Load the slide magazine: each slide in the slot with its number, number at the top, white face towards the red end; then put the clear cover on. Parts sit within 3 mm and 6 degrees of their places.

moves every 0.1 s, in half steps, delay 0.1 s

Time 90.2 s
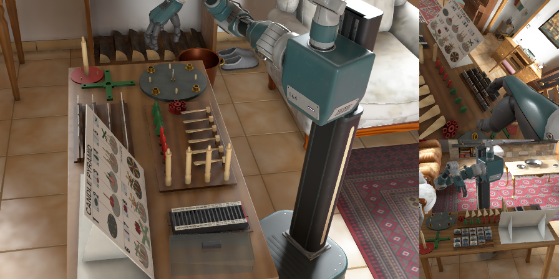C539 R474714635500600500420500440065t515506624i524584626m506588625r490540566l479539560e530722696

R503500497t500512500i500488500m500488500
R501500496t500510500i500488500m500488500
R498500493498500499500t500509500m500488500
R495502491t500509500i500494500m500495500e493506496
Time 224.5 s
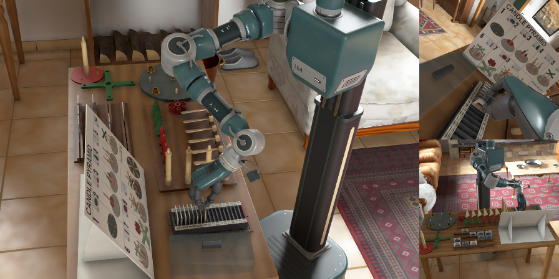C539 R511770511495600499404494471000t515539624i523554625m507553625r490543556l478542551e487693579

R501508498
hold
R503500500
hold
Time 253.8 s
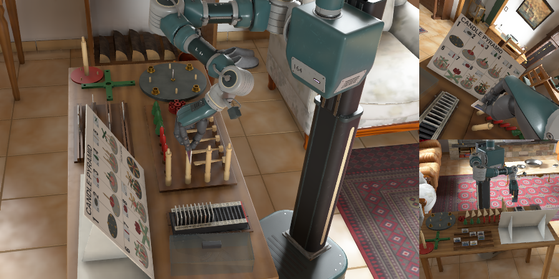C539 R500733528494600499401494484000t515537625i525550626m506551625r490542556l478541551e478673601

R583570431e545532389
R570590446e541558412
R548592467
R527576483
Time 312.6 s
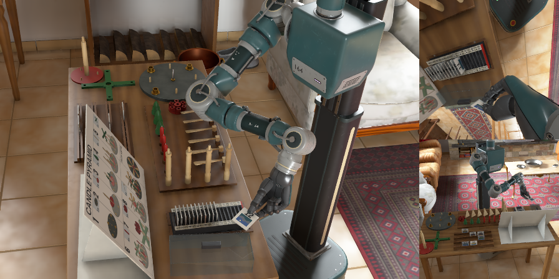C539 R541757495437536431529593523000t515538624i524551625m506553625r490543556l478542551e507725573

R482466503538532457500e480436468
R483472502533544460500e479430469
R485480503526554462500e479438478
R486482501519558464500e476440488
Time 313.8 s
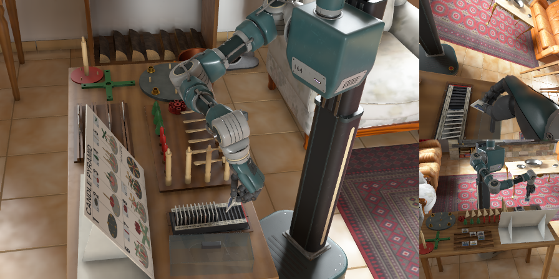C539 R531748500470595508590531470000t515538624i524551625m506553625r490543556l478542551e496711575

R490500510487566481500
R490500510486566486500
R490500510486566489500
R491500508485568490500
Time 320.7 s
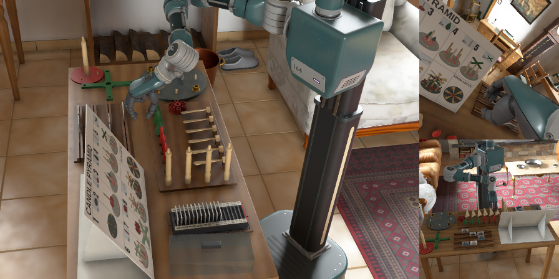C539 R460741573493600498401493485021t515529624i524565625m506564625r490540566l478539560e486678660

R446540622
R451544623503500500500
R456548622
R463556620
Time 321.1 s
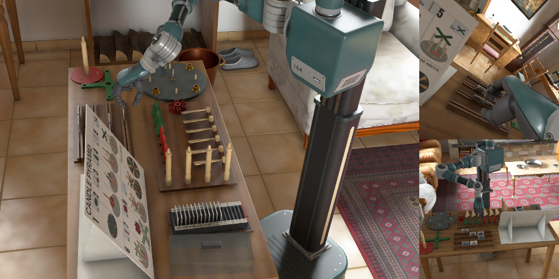C539 R448749598494600499401494485021t515529624i524565625m506564625r490540566l478539560e501679679

R468560614
R476558595500500500500
R484554570
R492542540
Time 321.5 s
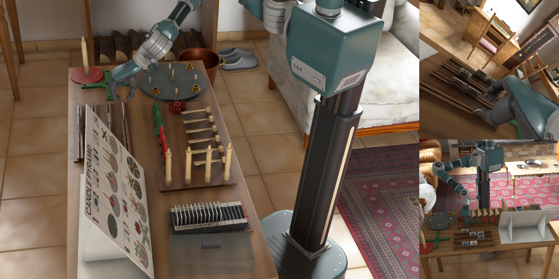C539 R440761621494600499401494485021t515529624i524565625m506564625r490540566l478539560e511679688

R498530519
R501516506
hold
hold
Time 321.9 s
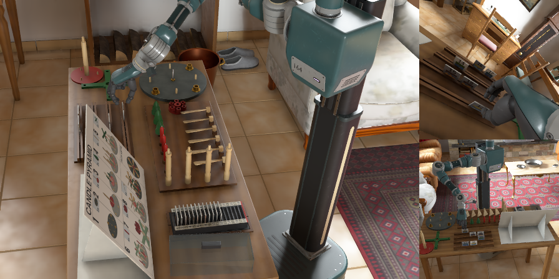C539 R439769627494600499401494485021t515529624i524565625m506564625r490540566l478539560e511679688

R504498498
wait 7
R503508500500498500500t500505500i500495500m500495500
R503518500
R503522500i500494500m500495500
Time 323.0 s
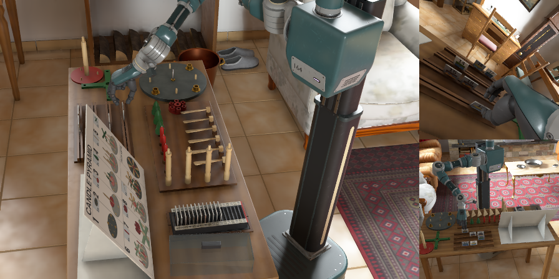C539 R439769627494600499401494484019t515530624i524564626m506563625r490540566l478539560e510679688

R503520500t500504500i500494500m500495500
R503514500t500504500i500494500m500495500
R501506498t500504500i500494500m500495500
Rt500504500i500494500m500495500
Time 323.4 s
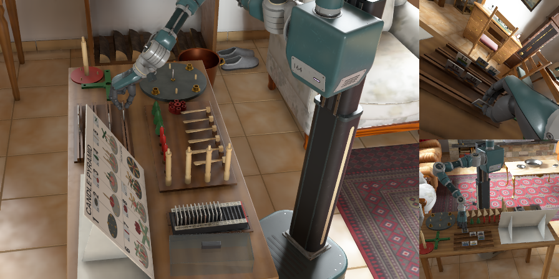C539 R439774627494600499401494484006t515536624i524556626m506556625r490540566l478539560e509680686

Rt500504500m500495500
R503492500t500502499i499497499m500499499
R503482500t501507497i498497498m500498498r500500498l501500498
R503462500t501510496i498496498r500500497
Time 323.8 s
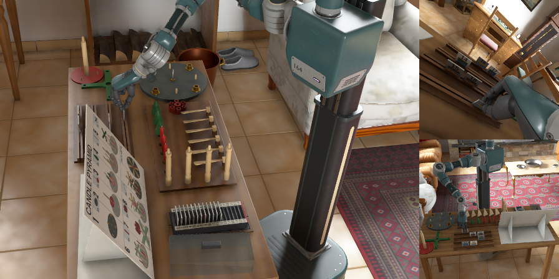C539 R439773627494600499401494484000t515537625i524552626m506553626r490540566l478539560e508680686

R505440497500498500500t501509497m500497498r500500497l501501497e527496520
R517420483500488500500i499495498m500496498r500500497e536496525
R529408465500472500500r500500497l501500497e539494525
R548412439500452500500r500500497l500500498e533492520
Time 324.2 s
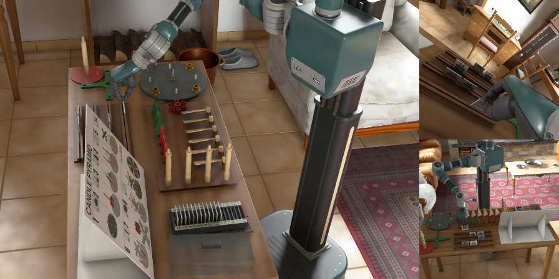C539 R440762626494600499402494481000t515539624i523552626m506553625r490540563l479540556e514679690

R562424416500434500500e523496513
R572434404500424500500r500500497l500500498e509502505
R574440401498422499500
R576446399498420499500r500501497l500501498
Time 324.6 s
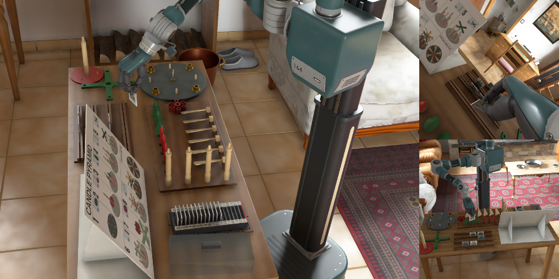C539 R451746610495600497419494442000t515539624i524552625m507553625r490540560l479540554e519678693

R575450396498420499500
R577456395498420499500
R577460395498420499500i499496499r499501499l500501499
R577462395500418500500
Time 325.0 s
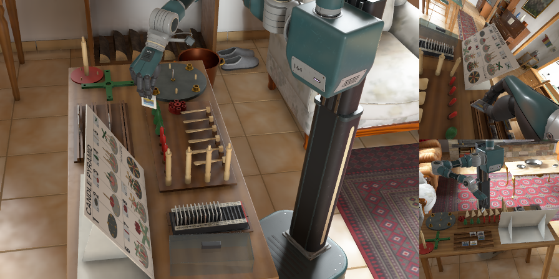C539 R467735590497600494463493407000t515539624i524552625m507553625r491541557l479541552e512678689

R577466395501418498500
R578470396501420498500r500502499
R577476397500420497500
R578480399498420499500
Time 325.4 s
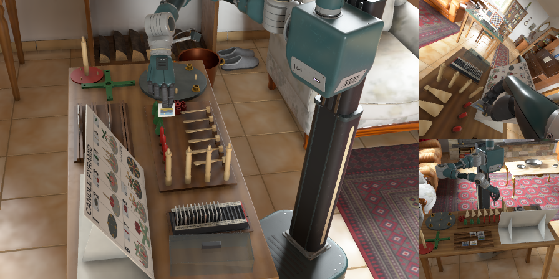C539 R483728569501600494520494402000t515539624i524552626m507553625r490542556l478541551e495678673

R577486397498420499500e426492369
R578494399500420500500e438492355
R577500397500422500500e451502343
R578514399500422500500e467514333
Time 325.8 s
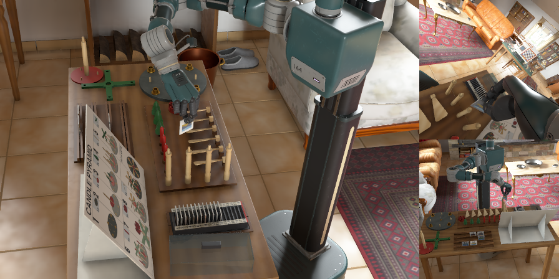C539 R498725548505600496571494429000t515539624i524552626m507553625r490543556l478541551e480677646

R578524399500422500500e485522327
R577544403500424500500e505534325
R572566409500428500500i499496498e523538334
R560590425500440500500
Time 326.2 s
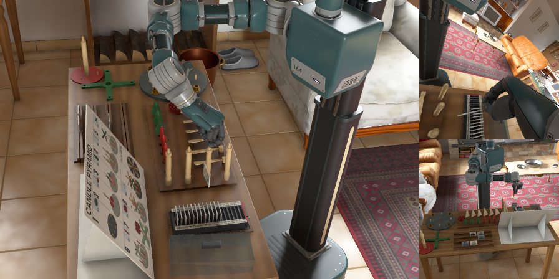C539 R514730527507600499597493478000t515542623i523550625m506551624r490543556l478541551e476682610

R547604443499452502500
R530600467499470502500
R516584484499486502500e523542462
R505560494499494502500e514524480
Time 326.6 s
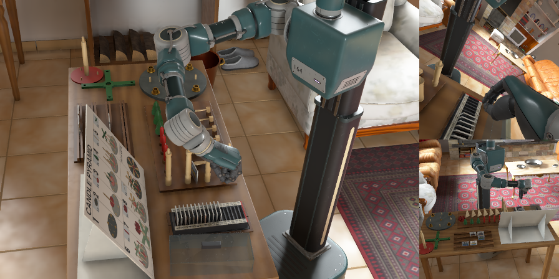C539 R524750515507600501599493514000t515542623i523550625m506551624r490543556l478541551e484693586

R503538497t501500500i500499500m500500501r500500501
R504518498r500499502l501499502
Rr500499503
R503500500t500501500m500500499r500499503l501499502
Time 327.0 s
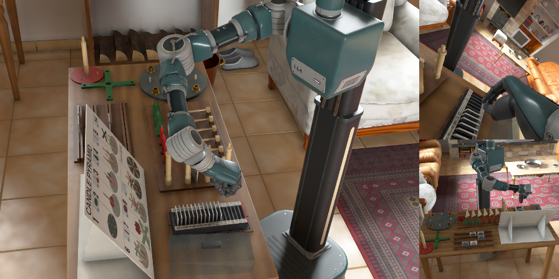C539 R524759514507600501598493516000t515541623i524551625m506552625r490543557l478541552e486697584

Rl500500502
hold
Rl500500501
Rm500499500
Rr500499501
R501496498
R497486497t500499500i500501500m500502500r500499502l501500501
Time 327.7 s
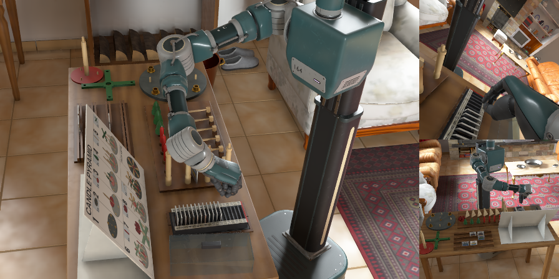C539 R524760514507600501598493516000t515541623i524550625m506552624r490542560l478540555e485697584

R490470497500502500500t500494501i500507501m500507501l500500502
R476452498500508500500t500491501i501512501m500510501r500501504l500500503
R466440503500516500500i500511501r500501503
R463438511500526500500i500505499r500500502l500500502e478468539
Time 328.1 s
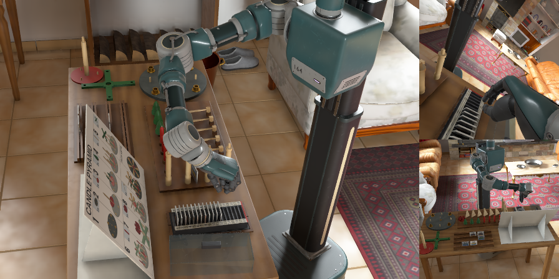C539 R521754513507600501599493514007t515536624i524557626m506558625r490541563l478540557e484694585

R466446516500534500500r500499501e476468548
R469456519500540500500r500499501
R475466518500540500500r500499501l501499501
R478470518500540500500
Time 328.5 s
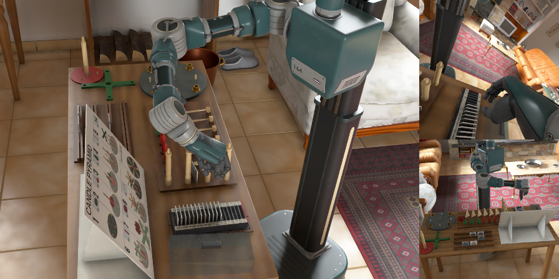C539 R514743516507600499599493491015t515532624i524562625m506562625r490541565l478540559e480688595

R479476519500540500500
R481480520500540500500
R481482520500540500500e491484558
R483482520500540500500e493478559
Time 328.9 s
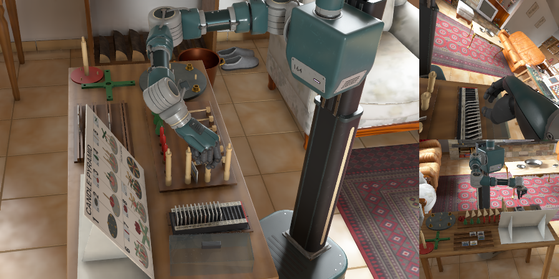C539 R508738520506600498593493463015t515532624i524562625m506562625r490540566l479539559e477685608

R483484520500540500500
R486486520500540500500
R486488520500540500500
R486490520499540502500
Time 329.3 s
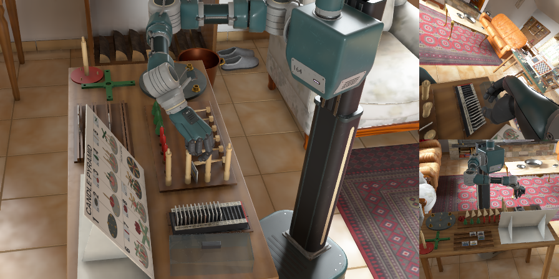C539 R504734524506600496578493438015t515532624i524562625m506562625r490540566l479539559e476681620

R485490521500540500500
R487492523501540498500
R488492521501540498500e506482546
R489492520500538497500e507480545
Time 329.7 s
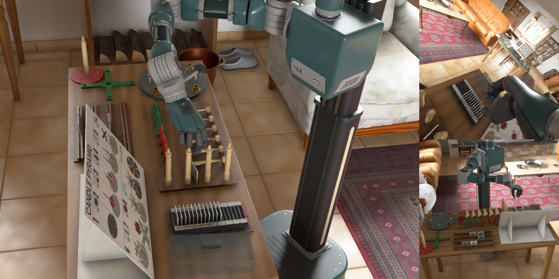C539 R501733529505600495557493418015t515532624i524562625m506562625r490540566l479539559e476679631

R491494521501538496500e508484540
R489496522502540494500e509486536
R489496522502540494500
R488496521501540493500
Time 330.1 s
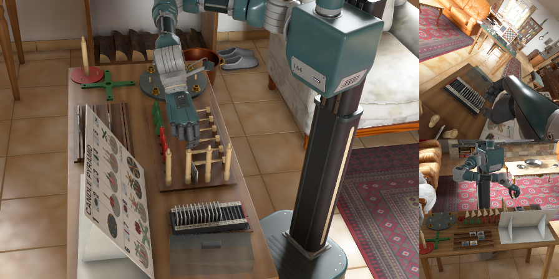C539 R498732533506600495531493405015t515532624i524562625m506562625r490540566l479539559e478675639

R489498522502538491500
R489500522500538490500
R489500522500538490500
R492502522499538489500
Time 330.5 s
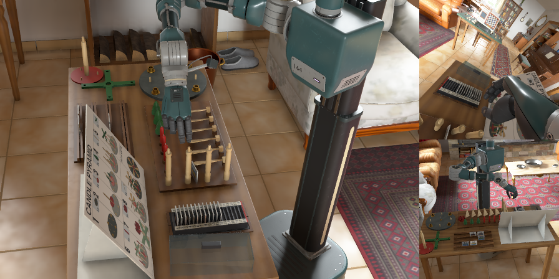C539 R495731538511599493503493400015t515532624i524562625m506562625r490540566l479539559e480674646

R492502522499538489500
R492504525497538487500
R492504525497538487500
R492504525496538486500
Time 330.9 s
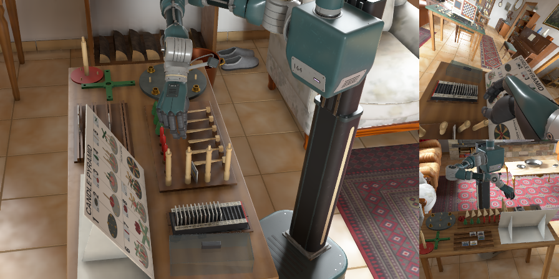C539 R493732543517598488475493403015t515532624i524562625m506562625r490540566l479539559e483675654

R494506523495538488500
R492508525493536486500
R494510526491536485500
R496512527490536487500
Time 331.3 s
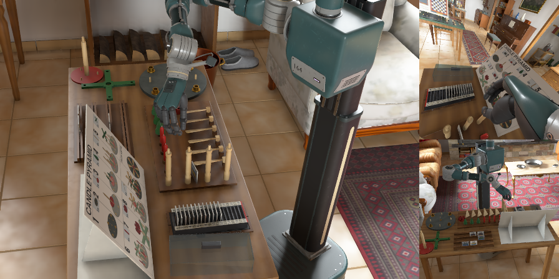C539 R491733548522595479449493414015t515532624i524562625m506562625r490540566l479539559e487677661

R497514526489536488500
R497514526487536487500
R498516527487536487500
R500520528486534489500
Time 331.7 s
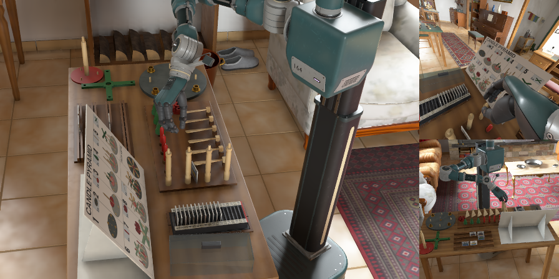C539 R490735553524591466428493431015t515532624i524562625m506562625r490540566l479539559e492680668

R501524530483534489500
R503528531483532489500
R504532529482530490500
R507536526482524490500
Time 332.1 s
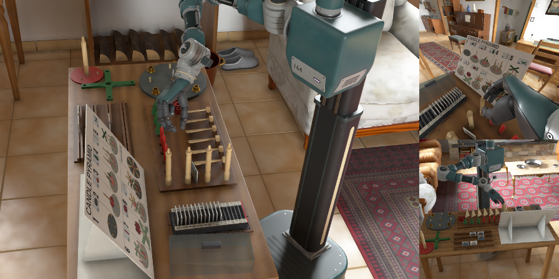C539 R489740558522584450413493451015t515532624i524562625m506562625r490540566l479539559e497683675

R511540525484520492500
R514546524485514493500
R517552520485508496500
R526564516490502497500
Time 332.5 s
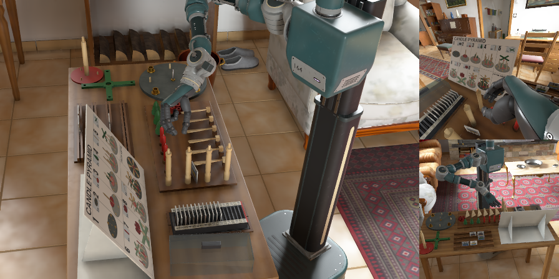C539 R490748563519576437406494465015t515532624i524562625m506562625r490540566l479539559e501684679

R532574511494500498500
R535572505e484526482
R533560498
R525540495
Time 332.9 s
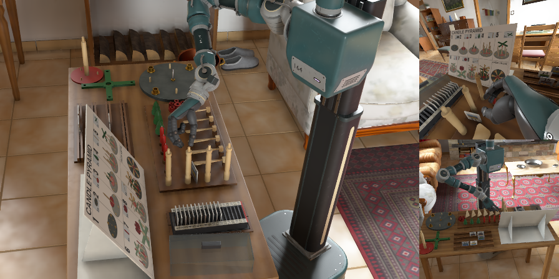C539 R496762566519572433406495467015t515532624i524562625m506562625r490540566l479539559e500690677

R518528497
R510512498
R506504499
hold
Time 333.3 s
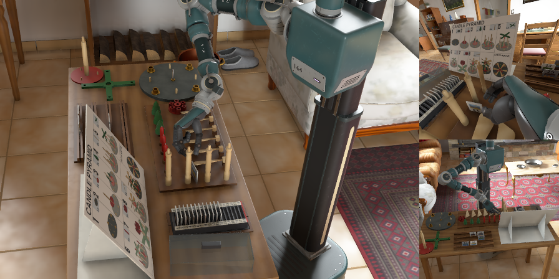C539 R499769565519572433406495467015t515532624i524562625m506562625r490540566l479539559e498694674

hold
hold
R504508485503498500500
R506516474504498498500
R507522469
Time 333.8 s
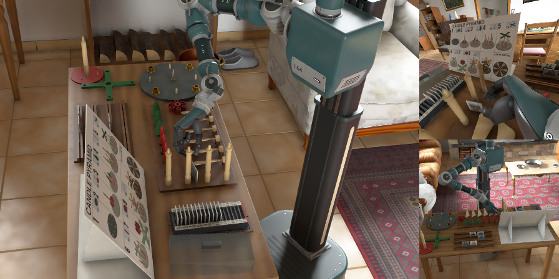C539 R500769564520572434406495467015t515532624i524562625m506562625r490540566l479539559e497695673

R508522475
R510520482
R507514488
R505508491
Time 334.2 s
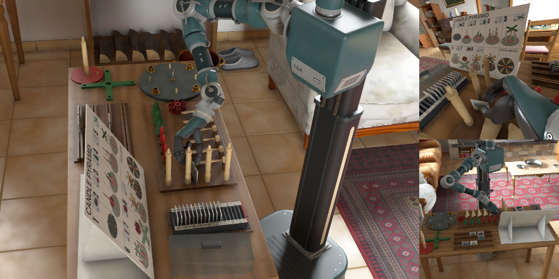C539 R501774559520573435406496466015t515532624i524562625m506562625r490540566l479539559e494700667

hold
hold
hold
Rt500505500i500496500m500495500
hold
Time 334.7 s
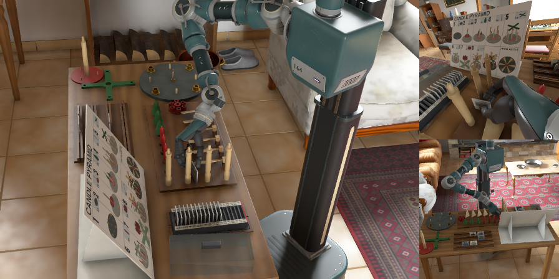C539 R501775558520573435406496466015t515532624i524562625m506562625r490540566l479539559e494701666

Rt500505500i500496500m500494500
Rt500505500i500496500m500494500
Rt500505500i500496500m500494500
Rt500505500i500495500
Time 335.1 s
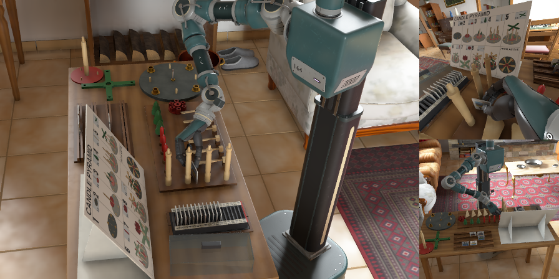C539 R501775558520573435406496466002t515538625i524556625m507554626r490540566l479539559e494701666

Rt500500499i500495500m500499499
Rt500506498i499499499m499497498
Rt501511496i499498498m499495497r500500498l500500498
Rt501512497r500500497
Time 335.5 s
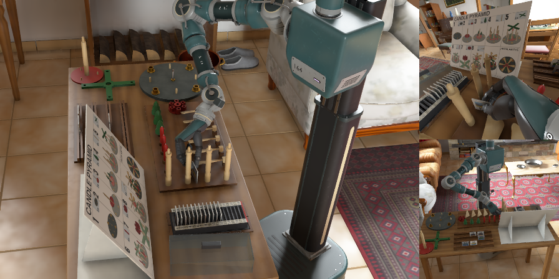C539 R501775558520573435406496466000t515538625i524554625m506553626r490540566l479539559e494701666

Rt501510497i499497499l501500497
R503498500r500500497
R502492501i499496499r500500497l501501498
R499482507r500500497l500500498
